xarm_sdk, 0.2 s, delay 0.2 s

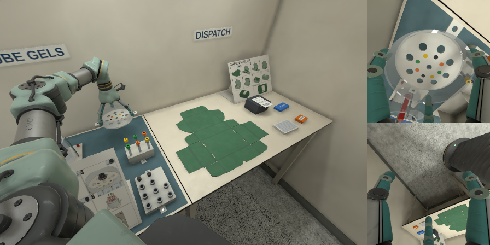R 309 -460 1300, 0 0 -100, 0 100 0, 142, tips 0 -82 147, 71 41 147, -71 41 147. L 431 682 1027, 0 1 -100, 53 -85 0, 142, tips 0 86 143, 74 -43 143, -73 -42 144. Base. Head 33 40. Camera 95 47 1502, 64 41 -65, 54 -84 0
right.set_servo_cartesian([308.5, -459.5, 1300.2, 180.0, -0.1, 180.0])
right.set_gripper_position(850)
right.move_thumb(0.0, -81.8, 146.7)
right.move_index(70.7, 40.8, 146.7)
right.move_middle(-70.7, 40.8, 146.7)
left.set_servo_cartesian([430.8, 682.5, 1027.1, -179.7, -0.1, 32.2])
left.set_gripper_position(850)
left.move_thumb(0.0, 86.2, 143.0)
left.move_index(73.8, -42.9, 143.3)
left.move_middle(-72.5, -42.0, 144.1)
base.move(0.0, 0.0, 0.0)
head.move(32.8, 40.1)

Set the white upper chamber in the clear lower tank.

right.set_servo_cartesian([308.8, -459.6, 1300.1, 179.9, -0.1, 180.0])
left.set_servo_cartesian([430.8, 682.4, 1081.4, -179.7, 0.1, 32.2])
left.set_gripper_position(832)
left.move_thumb(0.0, 57.8, 150.1)
left.move_index(36.3, -18.4, 151.3)
left.move_middle(-38.4, -20.1, 151.1)
base.move(0.1, 0.0, 0.0)
